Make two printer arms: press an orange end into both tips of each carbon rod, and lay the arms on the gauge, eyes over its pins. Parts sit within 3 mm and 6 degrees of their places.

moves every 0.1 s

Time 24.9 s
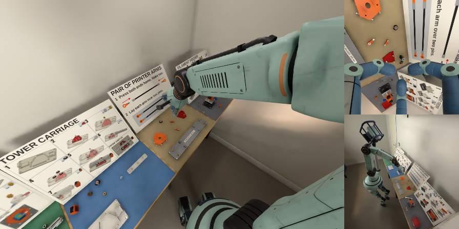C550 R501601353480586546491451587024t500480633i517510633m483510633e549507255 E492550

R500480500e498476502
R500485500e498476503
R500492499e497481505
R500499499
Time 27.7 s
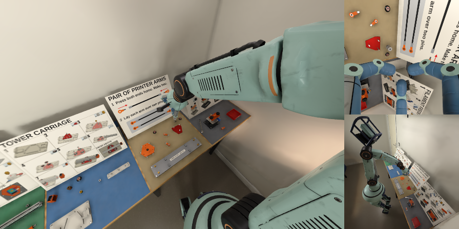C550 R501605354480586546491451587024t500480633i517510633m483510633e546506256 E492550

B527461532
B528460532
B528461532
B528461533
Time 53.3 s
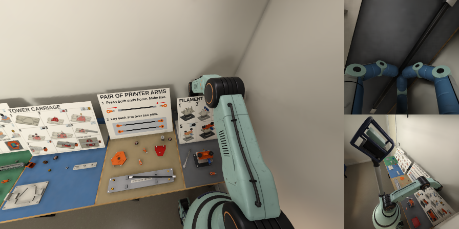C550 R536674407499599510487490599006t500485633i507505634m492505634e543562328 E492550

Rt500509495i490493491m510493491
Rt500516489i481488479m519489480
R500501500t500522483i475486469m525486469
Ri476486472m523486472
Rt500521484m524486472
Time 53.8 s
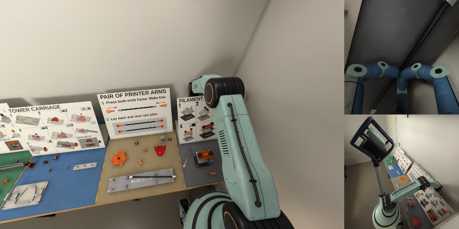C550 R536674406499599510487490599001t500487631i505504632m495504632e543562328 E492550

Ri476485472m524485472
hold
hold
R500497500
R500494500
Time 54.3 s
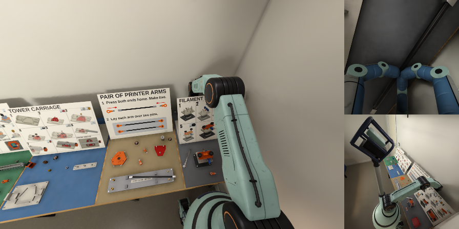C550 R536673406499599510487490599001t500488632i505504632m495504632e543562328 E492550

R500490499
R500487497499500500500
R501482494498500500500
R501480493497500500500
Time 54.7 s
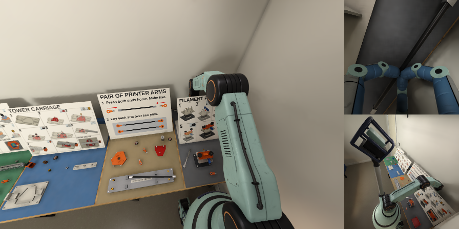C550 R536667405499600508487491599001t500488632i505504632m495504632e544558326 E492550

R501486495
hold
hold
hold
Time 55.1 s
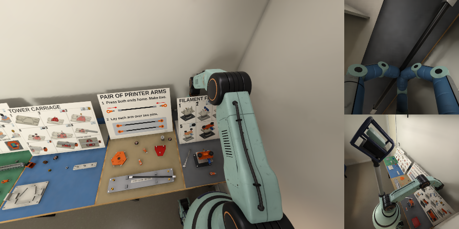C550 R536665404499600507487493599001t500488632i505504632m495504632e544556325 E492550

R500493499499500500500
R500485498
R501470496498500499500
R501458494496500499500
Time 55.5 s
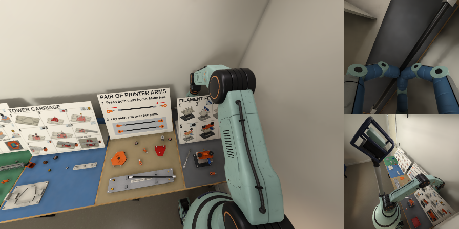C550 R537655403499600505487495599001t500488632i505504632m495504632e544552323 E492550

R501451494
R501451494497500500500
R501450496497500500500
R501451497
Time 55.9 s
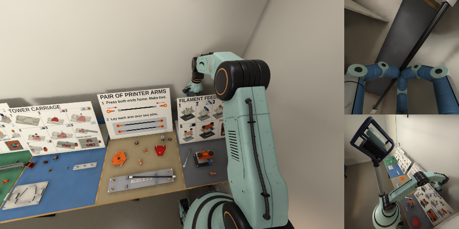C550 R537634400499600501487499599001t500488632i505504632m495504632e545543318 E492550

R500451497
R500450497
R500449497501500500500
R500449495503500500500
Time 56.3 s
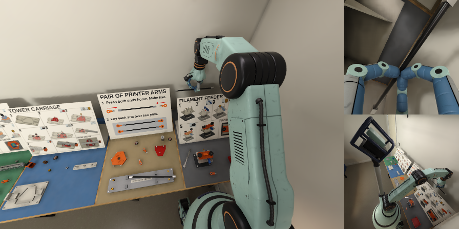C550 R537612399499600503487497599001t500488632i505504632m495504632e545537312 E492550

R500448484507500501500
R499453470512500502500
R499468455516499502500
R498485445519499502500
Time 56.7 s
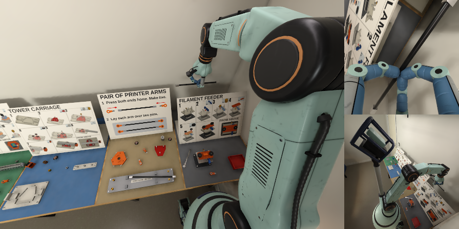C550 R537595385497597523486477596001t500488632i505504632m495504632e547518290 E492550

R496502442517499503500
R495515441514500502500
R494526444511500501500
R493531449508500501500
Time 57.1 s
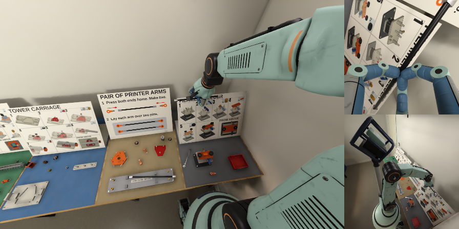C550 R534600364494591542487458590001t500488631i505504632m495504632e550507259 E492550

R494529460505500501500
R495523472502500501500
R497514485
R499505495
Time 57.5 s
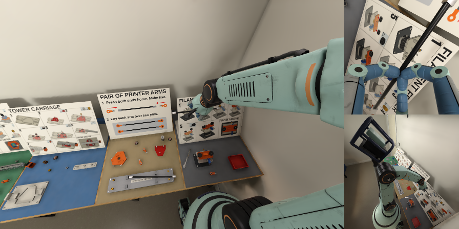C550 R532610351493588547487453587001t500488631i505504632m495504632e551505251 E492550

hold
hold
hold
B499502500
B499505500
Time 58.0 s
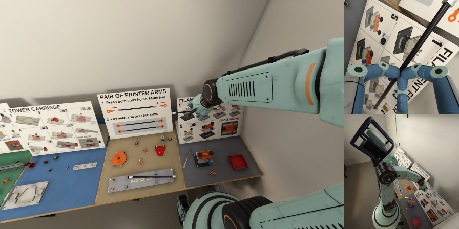C550 R532610351493589546487453588001t500488631i505504632m495504632e551505251 E492550

B499507500
B498510500
B497512500
B497514500
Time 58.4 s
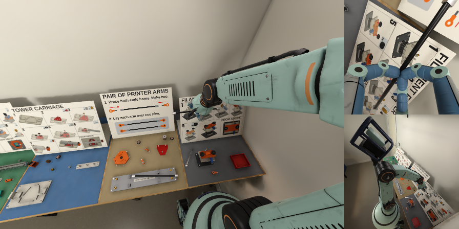C550 R532610351493589546487454588001t500488631i505504632m495504632e551506251 E492550

B497517500
B496519500
B495521501
B495523501
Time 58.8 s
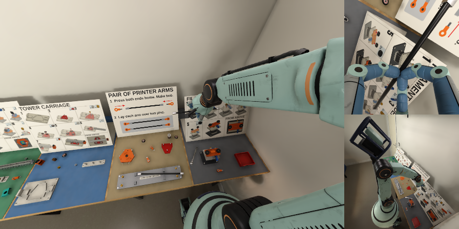C550 R532610351493589546487454588001t500488631i505504632m495504632e550505250 E492550

B495525500
B494527500
B494529500
B494531501
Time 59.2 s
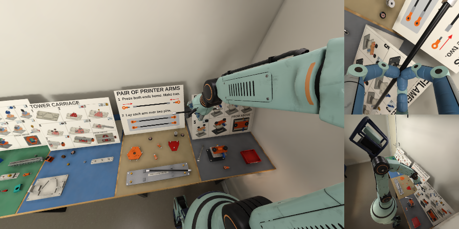C550 R532610351493589546487454588001t500488631i505504632m495504632e551506251 E492550

B493532501
B493533500
B493535500
B492536500
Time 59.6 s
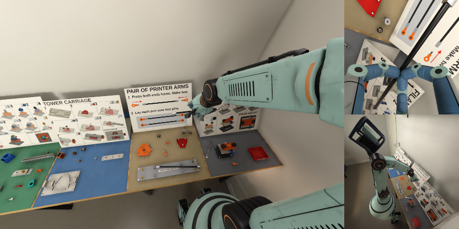C550 R532610351493589546487454588001t500488631i505504632m495504632e551506251 E492550

B492537501
B492538501
B492539501
B492539500
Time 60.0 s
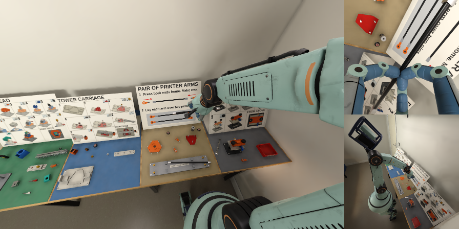C550 R532610351493589546487454588001t500488631i505504632m495504632e549506250 E492550

B492540500
B491540500
B491541501
B491540501
